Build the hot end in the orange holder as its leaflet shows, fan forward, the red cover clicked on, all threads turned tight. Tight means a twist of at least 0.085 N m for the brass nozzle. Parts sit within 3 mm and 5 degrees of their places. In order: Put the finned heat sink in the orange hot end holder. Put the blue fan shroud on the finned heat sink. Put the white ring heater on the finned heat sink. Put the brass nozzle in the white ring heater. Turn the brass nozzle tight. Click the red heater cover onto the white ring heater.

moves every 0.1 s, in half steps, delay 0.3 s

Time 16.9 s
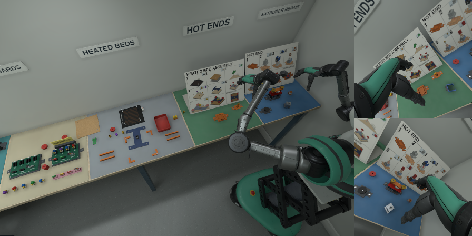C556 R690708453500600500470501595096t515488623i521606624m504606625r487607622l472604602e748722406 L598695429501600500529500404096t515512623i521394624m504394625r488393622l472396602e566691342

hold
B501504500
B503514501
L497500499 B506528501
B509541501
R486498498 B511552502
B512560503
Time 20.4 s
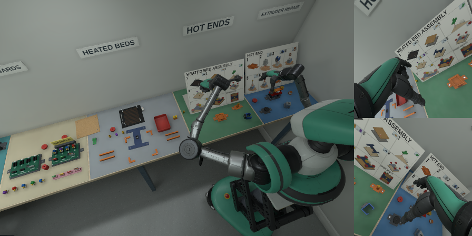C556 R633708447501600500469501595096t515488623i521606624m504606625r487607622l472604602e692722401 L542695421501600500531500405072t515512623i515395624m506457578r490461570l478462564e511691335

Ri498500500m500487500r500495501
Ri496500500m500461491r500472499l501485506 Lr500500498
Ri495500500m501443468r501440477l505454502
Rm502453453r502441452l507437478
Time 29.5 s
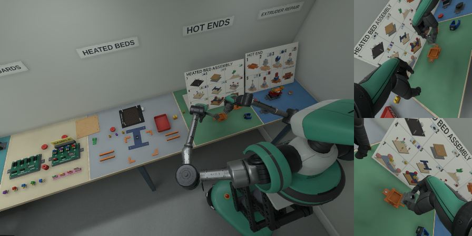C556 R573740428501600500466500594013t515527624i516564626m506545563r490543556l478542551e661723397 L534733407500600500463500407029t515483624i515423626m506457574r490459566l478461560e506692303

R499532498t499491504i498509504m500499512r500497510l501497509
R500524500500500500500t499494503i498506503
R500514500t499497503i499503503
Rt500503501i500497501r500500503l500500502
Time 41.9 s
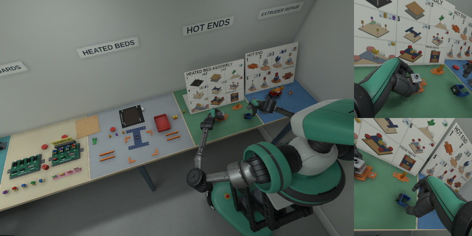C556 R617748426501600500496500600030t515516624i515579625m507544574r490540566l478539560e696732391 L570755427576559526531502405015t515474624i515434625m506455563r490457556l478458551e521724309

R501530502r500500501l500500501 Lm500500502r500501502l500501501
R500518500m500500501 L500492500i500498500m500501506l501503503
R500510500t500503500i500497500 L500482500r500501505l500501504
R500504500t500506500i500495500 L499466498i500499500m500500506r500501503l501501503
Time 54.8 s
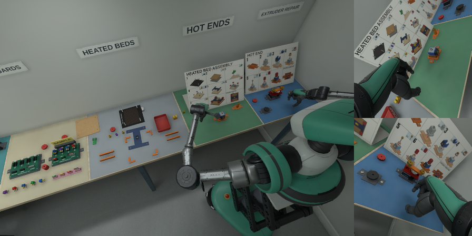C556 R692743444499600499484500599027t515518624i515576625m506544574r490540566l479539559e749657366 L535732407501600500464501407029t515483624i515423625m507457575r490460566l479460559e507696304

R536502607502528499500
R535502599502526499500e485670537
R527504585502522499500e466644540
R517500563502516499500
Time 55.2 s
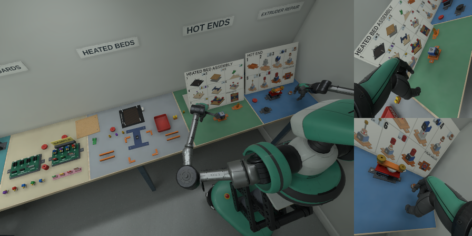C556 R701743459500600500502500600027t515518624i515576625m506544574r490540566l479539559e751668370 L535732407501600500464501407029t515483624i515423625m507457575r490460566l479460559e507696304

R507500541501510497500
R504498521
hold
hold
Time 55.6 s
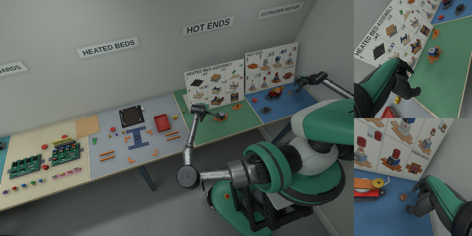C556 R708744477499600500519501598027t515518624i515576625m506544574r490540566l479539559e744698379 L535732408501600500464501407029t515483624i515423625m507457575r490460566l479460559e507696304

hold
R498506501t500502500i500498500
R499516503t500506499i500494499m500500499r500500498l500500499
R498530501t500504500i500496500m500500501r500500499l500499500
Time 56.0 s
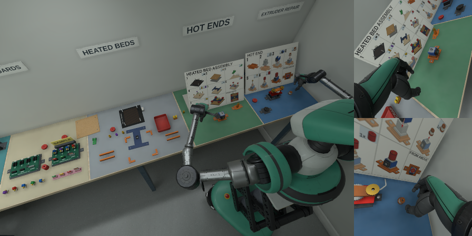C556 R708744479500600500520500598027t515518624i515576625m506544574r490540566l479539559e744699379 L535732407501600500464501407029t515483624i515423625m507457575r490460566l479460559e507696304

R498538501t500505500i500495500m500500499l500500499
R498546501t500500501i500500501m500500501r500500501l500500501
R498546501t500503500i500496500m500500499
R498540501t500499500i500501500m500500501
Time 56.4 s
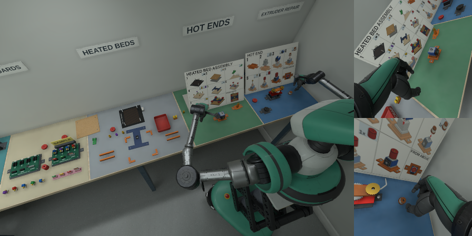C556 R708748479500600500520500598021t515522624i515572625m506543574r490540565l479539559e743701379 L535732407501600500464501407029t515483624i515423625m507457575r490460566l479460559e507696304

R500532500
R500520500
R499512498t500502500i500497500
R500504500t500505500i500495500
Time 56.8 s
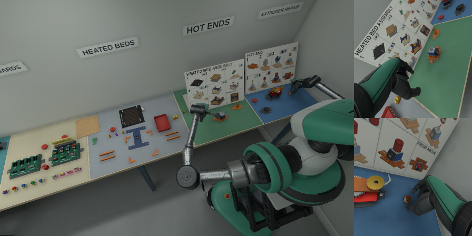C556 R708757479500600500520500598019t515523624i515571625m506543574r490540566l479539560e742704379 L535732407501600500464501407029t515483624i515423625m507457575r490460566l479460559e507696304

hold
Rt500504500i500495500
Rt500504500i500495500
Ri500495500
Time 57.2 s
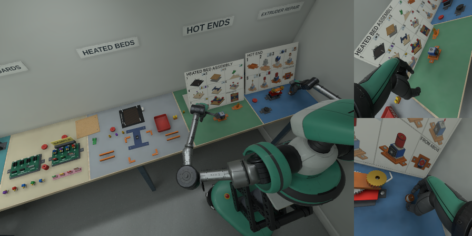C556 R708759479500600500520500598017t515524624i515569625m506543574r490540566l479539560e741705379 L535732407501600500464501407029t515483624i515423625m507457575r490460566l479460559e507696304

Rt499504500i500495500
R500498500t500499500i500499500
R500490500t500506498i501493498m500500499r500500499l500500499
R500480500t501512496i502488495m500500497r500500497l501500497
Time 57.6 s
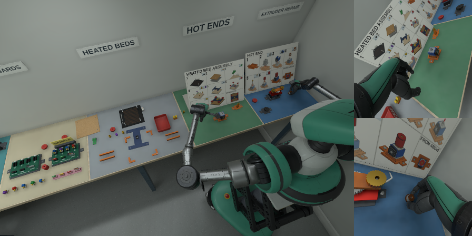C556 R708759479500600500520500598009t515529624i515564626m506543574r490540566l479539560e741705379 L535732407501600500464501407029t515483624i515423625m507457575r490460566l479460559e507696304

R500464500t502517494i503484494
R497448499t502516495m500500497r500500497
R490432494500498500500t502516495i502485495m500500497r500500497l501500497
R479422490500494500500m500500497
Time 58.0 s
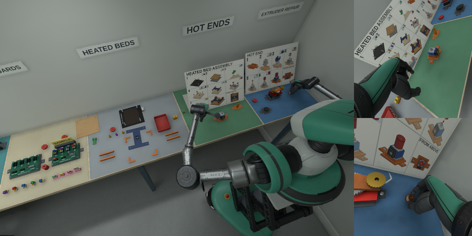C556 R708757479500600500520500598007t515530624i516561625m506544573r490540564l479539558e742704379 L535732407501600500464501407029t515483624i515423625m507457575r490460566l479460559e507696304

R464414487500490500500m500500497r500500497
R451410482500488500500m500500497r500500497l500500498
R439410477498486501500
R431414474498482501500m500500497r500501497l500501498
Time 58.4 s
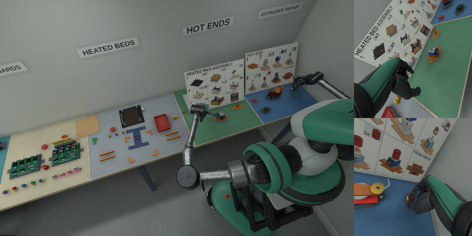C556 R706745478500600500519500598007t515531624i515561625m507544570r490540561l479539555e743700380 L535732407501600500464501407029t515483624i515423625m507457575r490460566l479460559e507696304

R426428473500480500500
R418444470500478500500m500500497l500501499
R409470466498478501500
R400492463498476501500m500501498r499501499l500501499
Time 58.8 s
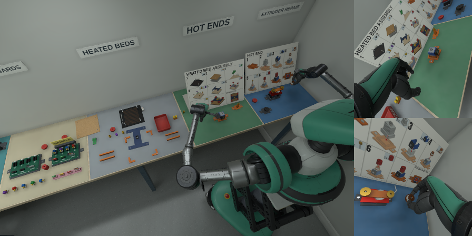C556 R692725473500600500507500600007t515531624i515562625m507544566r491541558l479540553e740699384 L535732407501600500464501407029t515483624i515423625m507457575r490460566l479460559e507696304

R395510461500474500500
R392516460500472500500e465524524
R392518460501472502500r500501499
R394520460501472502500
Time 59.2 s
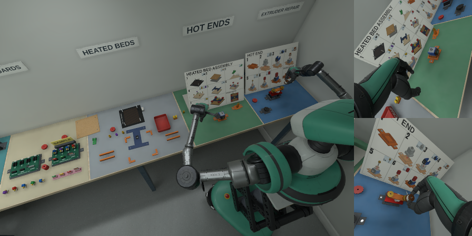C556 R673720466500600500490500600007t515531624i515562625m507544563r490541557l479541552e734704390 L535732407501600500464501407029t515483624i515423625m507457575r490460566l479460559e507696304

R392520459500472500500
R392520460500472500500
R392520460500472500500
R392520459498472501500
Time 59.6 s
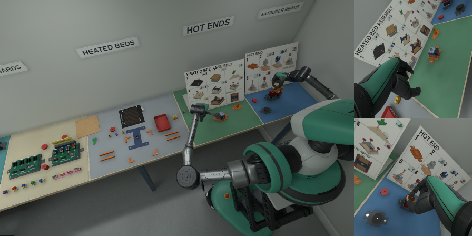C556 R651724458500600501471499596007t515531624i515562625m507545563r490542556l478541551e725709395 L535732407501600500464501407029t515483624i515423625m507457575r490460566l479460559e507696304

R392518459500472500500
R392520459501472502500
R394520460501472502500
R394520460499472503500
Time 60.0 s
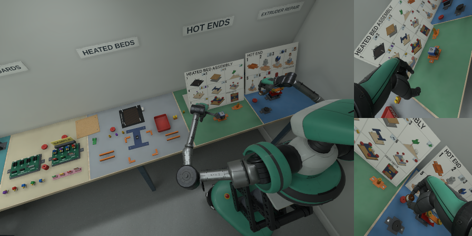C556 R629728450501600500453501588007t515531624i515562625m507545563r490542556l478541551e711715400 L535732407501600500464501407029t515483624i515423625m507457575r490460566l479460559e507696304

R394520460500474500500e429506516
R392520459500474500500
R392518460501472502500
R394520460501472502500
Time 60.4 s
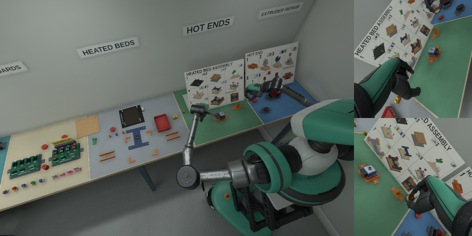C556 R607733441500600500436500577007t515531624i515562625m507545563r490542556l478541551e696717404 L535732407501600500464501407029t515483624i515423625m507457575r490460566l479460559e507696304

R400520461501474502500
R408522464500476500500
R428524474500482500500
R448526482501488502500
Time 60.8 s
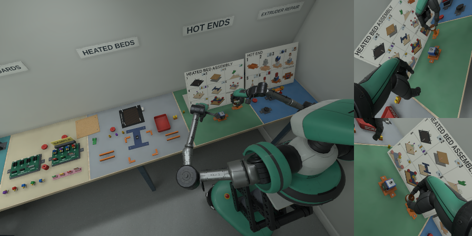C556 R588736434500600500424500565007t515531624i515562625m507545563r490542556l478541551e684718405 L535732407501600500464501407029t515483624i515423625m507457575r490460566l479460559e507696304

R472524489501492502500
R489520496
hold
R500504500
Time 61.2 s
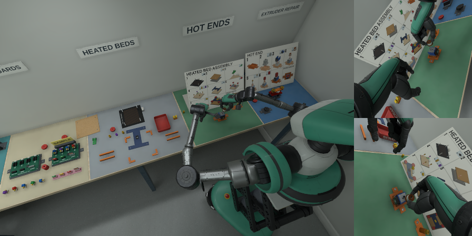C556 R571742428501600500415501553007t515531624i515562625m507545563r490542556l478541551e671719403 L535732407501600500464501407029t515483624i515423625m507457575r490460566l479460559e507696304

hold
hold
R502506499499500503500
R503512501500500504500
R503514501
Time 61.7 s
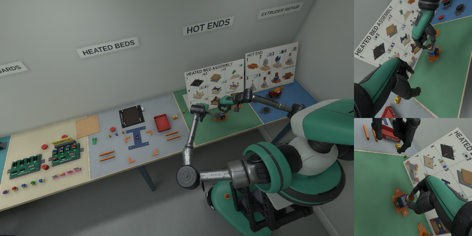C556 R570744428500600500415500552007t515531624i515562625m507545563r490542556l478541551e671719403 L535732407501600500464501407029t515483624i515423625m507457575r490460566l479460559e507696304

R502510499
R500508500
R500508500
hold
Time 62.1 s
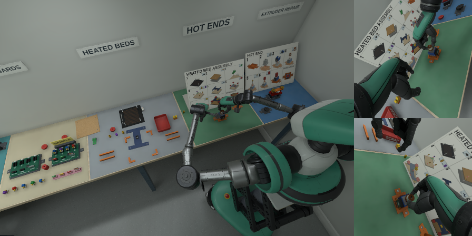C556 R570747428498600500415499552007t515531624i515562625m507545563r490542556l478541551e673721402 L535732407501600500464501407029t515483624i515423625m507457575r490460566l479460559e507696304

hold
hold
Rt501508498i501492498
Rt499500500i500499500
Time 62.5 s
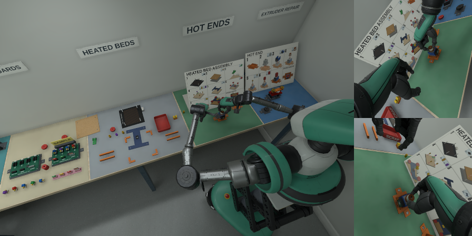C556 R570748428498600500415499552007t515531624i515562625m507545563r490542556l478541551e673721402 L535732407501600500464501407029t515483624i515423625m507457575r490460566l479460559e507696304

Rt500499500i500501500
Rt500498500i500501500
Rt500498500i500502500
Rt500498500i500503500
Rt500497500i500503500
Ri500504500m500499504r500500503l500500502
Rt500497500m500498507r500499504l500499503
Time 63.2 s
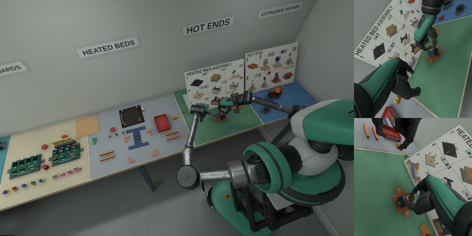C556 R570748428498600500415499553012t515528624i515565625m507545563r490542556l478541551e673721402 L535732407501600500464501407029t515483624i515423625m507457575r490460566l479460559e507696304

Rm500499509r500497504l500498506
Ri500501500r500499505
Ri500501500m499501504l500500503
Rr500500504l501500502
Rm500500502r500500502
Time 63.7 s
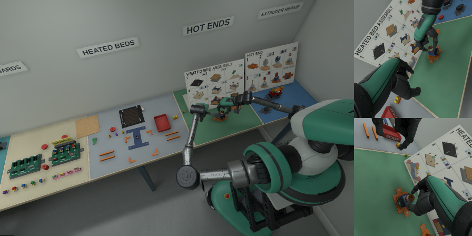C556 R570748428498600500415499553016t515524624i515569625m507543571r490540560l478540555e673721402 L535732407501600500464501407029t515483624i515423625m507457575r490460566l479460559e507696304

Rr500500502l500500501
Rt500500501m500500501r500500502l500500501
R500496500
R500488500
R504478500t500494500i499506500 L506500504t500495500i500505500
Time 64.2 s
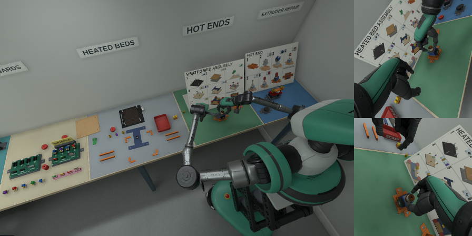C556 R570748428498600500415499553018t515524624i515570625m506543574r490540565l478539559e673721402 L535732407501600500464501407029t515483624i515423625m507457575r490460566l479460559e507696304

R514468502t500492500i499507500 L515502508
R530464507i500506500 L532504519500502500500i500505500
R550466510 L552506532i500503500
R572472513e561492509 L572510544500502500500t501493499i501508498m500500498r500500498l500500499
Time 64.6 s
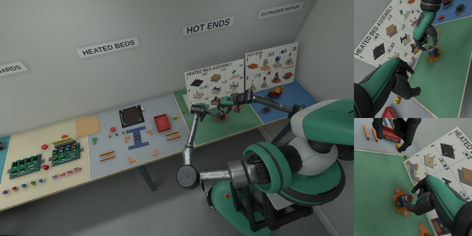C556 R571744428498600500415498552024t515520625i515574625m506544574r490540566l478539559e673720403 L536732408501600500464501407024t515480624i515427625m507457575r490460566l479460559e507697305

R590482517 L586512550500502500500t501500500i500502500m499500500r500500499l500501500
R600486521499500498500 L593512556501504502500t500500501i500498500r500500501
R604488519 L596512557501504502500m500500501r500500501l500500501
R604488519 L594512558500504500500
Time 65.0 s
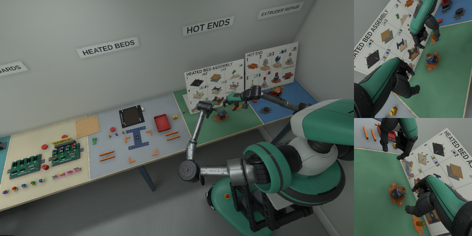C556 R585738431498600501415498553029t515516625i515577625m506544574r490540566l478539559e685719404 L549734416501600500462500407016t515475624i516433624m506457573r490460565l479461559e511706317

R602490520 L594514558
R602490520 L594514558500504500500e550516580
R602488520499500498500 L596512557
R597488518 L596512557503504501500
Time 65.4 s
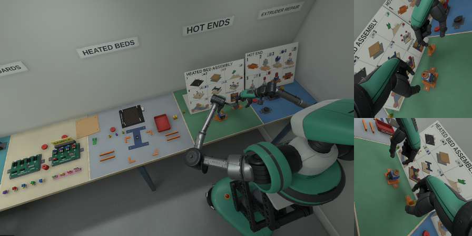C556 R603736434499600501415499553029t515516625i515577625m506544574r490540566l478539559e699718402 L566736427501600500460500408020t515478625i515428625m506457574r490460566l478461560e517712331

R587490516 L595514555
R567492513 L587512552502502499500
R545494509 L578510548502502499500
R525496505499500498500 L560508539502502499500
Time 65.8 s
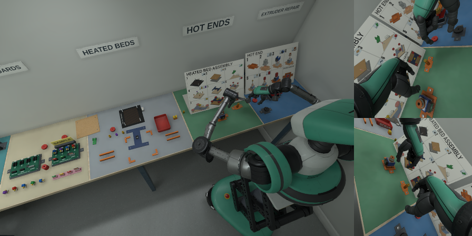C556 R624734438499600501415499553029t515516625i515577625m506544574r490540566l478539559e717714397 L586739438500600500457500410020t515478625i515428625m506457574r490460566l478461560e529715348

L542506526502502499500
L522502513
hold
L500500500
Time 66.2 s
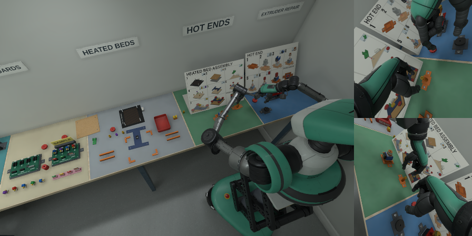C556 R632733440500600500415500553029t515516625i515577625m506544574r490540566l478539559e725711393 L602741448500600500456500410020t515478625i515428625m506457574r490460566l478461560e542715360

hold
L500500500
L500504500t500496499i500504500
L500510500
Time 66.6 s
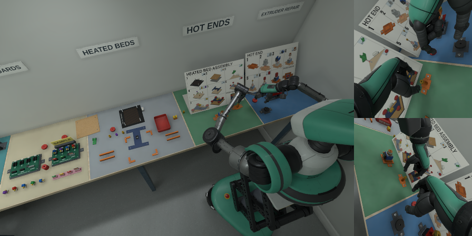C556 R632733440500600500415500553029t515516625i515577625m506544574r490540566l478539559e725711394 L603741449500600500456500410020t515478625i515428625m506457574r490460566l478461560e543715361

L500522500t500497499i499500500
L503534501t500494499i500503499m500500499r500500499l501500499
L504540500t500500501i500502500m499500500r500499500l501500500
L503536501500502500500t500497499i501505499m500500499r500500499
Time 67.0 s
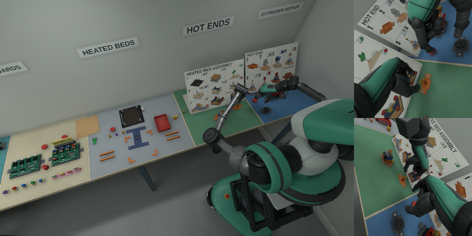C556 R632733440500600500415500553029t515516625i515577625m506544574r490540566l478539559e725711394 L603744449500600500456501410016t515474624i515431625m506457574r490460566l478461560e543716360

L500526500t500492498i501510498m500500497r500500497l500500498
L500518500t500499500i499500500m500500501r500500501l500500501
L499510498t500497500i500502500m500499500r500500499l500500499
Lt501492499i501506499m500500498r500499498l500500498
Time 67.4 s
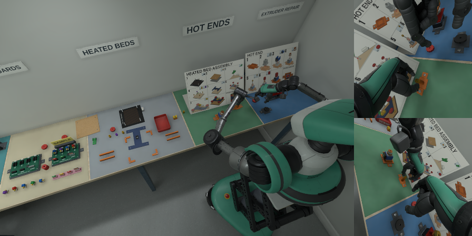C556 R632733440500600500415500553029t515516625i515577625m506544574r490540566l478539559e725711394 L603751449500600500455500411009t515470623i516436624m506457573r490460565l479461559e544719359

L500500500t501485496i502513496r500500497l501500497
Li501512496m500500497r500500497
Lt501487496i501510497m500500497r500500497l501499498
Lm500500497l500500498
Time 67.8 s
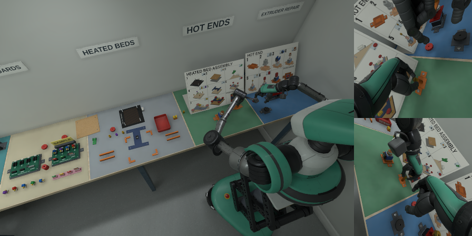C556 R632733440500600500415500553029t515516625i515577625m506544574r490540566l478539559e725711394 L603752449500600500455501411003t516466623i516440624m506456572r490459563l479461557e544719358

Lt502487496i502510497m500500497r500500497l500500498
Lt501493498i501505498m500500499r500500499
Lt500500499i500500499m500500502r500500501l500500501
Lt500501500i500499500m500500502
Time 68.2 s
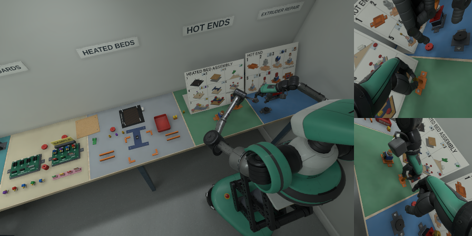C556 R632733440500600500415500553029t515516625i515577625m506544574r490540566l478539559e725711394 L603752449500600500455501411001t515465623i516442624m506456567r490460560l479460554e544719359

Lt500501500i500498500
Lt500501500i500498500
Lt500502500i499497500
Lt500509500i499493501m500500502r500500502l500500502
Lt500509501i499492502m500501503
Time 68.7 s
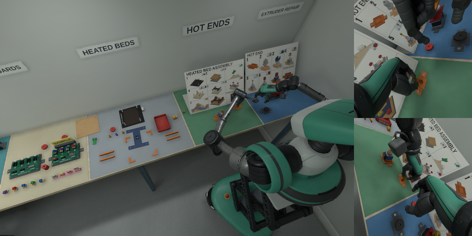C556 R632733440500600500415500553029t515516625i515577625m506544574r490540566l478539559e725711394 L603752449500600500455501411005t515468624i516440624m507456569r490460561l479460555e544719359

Li499493502m500501503r500500503
Lm500500502l500500502
Li500498500m500500502r500500502
Li500498500r500500502
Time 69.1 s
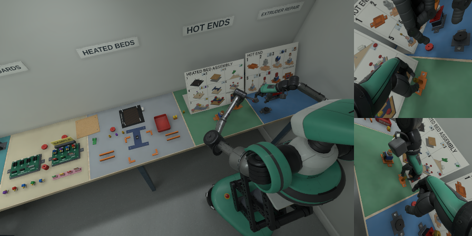C556 R632733440500600500415500553029t515516625i515577625m506544574r490540566l478539559e725711394 L603752449500600500455501411016t515475624i515432625m507457571r490460563l478460557e544719359

Lm500500502l501500501
hold
L500496500
L500490500
L500480500
L499472498
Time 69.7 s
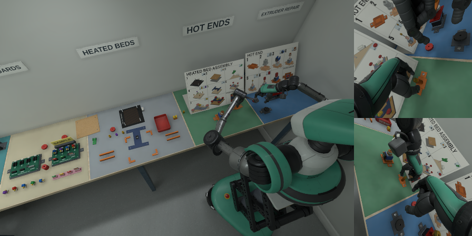C556 R632733440500600500415500553029t515516625i515577625m506544574r490540566l478539559e725711394 L603752449500600500455500411020t515477624i515429626m507457574r490460566l479461559e544719359

L499464498
L499460498
L500464500
L500476500
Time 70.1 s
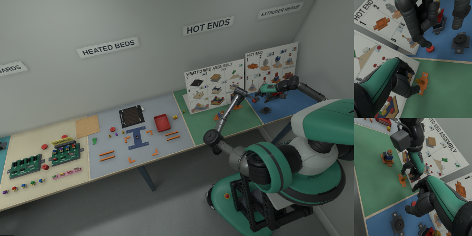C556 R632733440500600500415500553029t515516625i515577625m506544574r490540566l478539559e725711394 L603748449500600500455501411020t515477624i515429626m507457574r490460566l479461559e544718359

L500488500
L500494500
hold
hold
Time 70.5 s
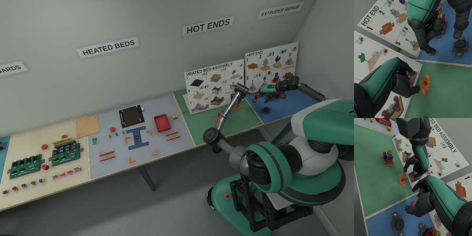C556 R632733440500600500415500553029t515516625i515577625m506544574r490540566l478539559e725711394 L603742449500600500455501411020t515477624i515429626m507457574r490460566l479461559e544716361

L500506500t501497500i500504500
L500516500t500496499i500504499m500499499
L502528499t501490498i501510498m500500498r500500498l500500499e498506496
L502536499t500499500i500502500m499500500r499500500l500500501e497508495
L500538500t501495499i501506499m500500499r500500499l500500499
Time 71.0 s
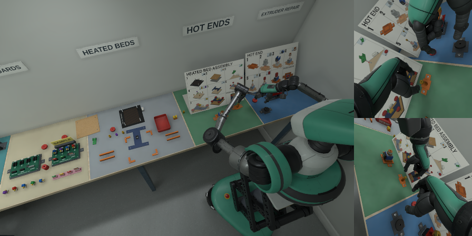C556 R632733440500600500415500553029t515516625i515577625m506544574r490540566l478539559e725711394 L603742449500600500455500411018t515476624i515430626m507457574r490460566l479461559e544716361

L500532500500498500500t499503501i499497501m500500501r500500501l500500501
L502522499t500502501
L502512499500500500500t500501501i499499501
L500506500t500496500i500504500
